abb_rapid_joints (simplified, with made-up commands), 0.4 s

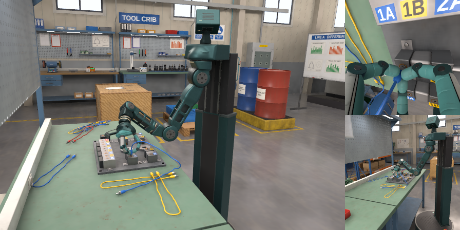R joints 36 22 107 54 -101 156, 472 -110 913, 6 40 -91, -93 -32 -20, 7, tips 0 -15 136, 6 3 132, -12 7 136. Torso joints 640. Base. Camera 1268 820 1414, -74 -63 -24, -65 76 2
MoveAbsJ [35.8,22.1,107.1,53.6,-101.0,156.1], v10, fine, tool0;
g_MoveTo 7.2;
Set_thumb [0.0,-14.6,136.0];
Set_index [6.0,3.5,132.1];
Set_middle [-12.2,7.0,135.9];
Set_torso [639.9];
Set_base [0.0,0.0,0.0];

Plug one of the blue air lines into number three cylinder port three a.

MoveAbsJ [35.8,22.1,107.0,53.5,-101.0,156.0], v10, fine, tool0;
g_MoveTo 10.9;
Set_thumb [0.0,-17.0,135.9];
Set_index [7.0,4.5,132.2];
Set_middle [-14.5,8.2,136.1];
